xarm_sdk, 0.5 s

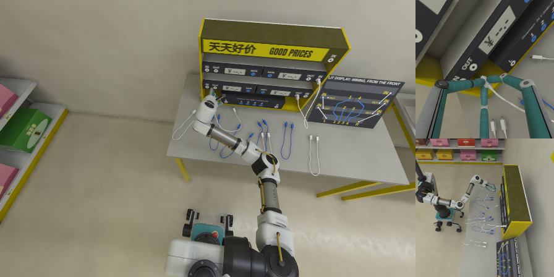R 836 66 174, 82 -4 -56, -56 -15 -81, 5, tips 0 -5 197, 11 4 199, -9 4 199. Base. Camera 148 7 960, 45 6 -89, 14 -99 0
arm.set_servo_cartesian([835.6, 65.6, 174.0, -124.7, -8.4, -87.1])
arm.set_gripper_position(25)
arm.move_thumb(0.0, -5.3, 197.4)
arm.move_index(11.0, 4.3, 198.8)
arm.move_middle(-8.9, 4.0, 199.2)
base.move(0.0, 0.0, 0.0)

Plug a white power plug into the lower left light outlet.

arm.set_servo_cartesian([861.5, 67.5, 176.0, -124.0, -9.0, -89.3])
arm.set_gripper_position(59)
arm.move_thumb(0.0, 4.7, 194.4)
arm.move_index(-14.0, -3.7, 188.7)
arm.move_middle(17.1, -5.0, 188.2)
base.move(0.0, -0.2, 0.0)
